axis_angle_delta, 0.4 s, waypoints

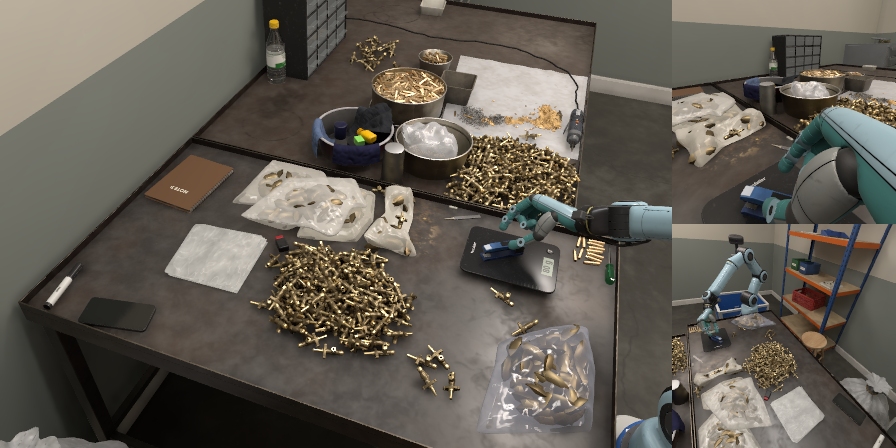R 636 -374 825, 59 21 -78, 55 -81 20, 19, tips 18 30 148, 18 82 149, 7 52 85, -12 48 77, -26 47 68. Camera 671 722 1737, 26 -71 -66, -93 -36 2

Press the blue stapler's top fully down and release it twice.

position: 0.0 0.1 0.6; rotation: -0.81 0.54 -0.21 3.1; gripper: 2.0; thumb: 0.0 0.0 0.0; index: 0.0 0.0 0.0; middle: 0.0 0.0 0.3; ring: 0.0 0.0 0.0; little: 0.0 0.0 0.2
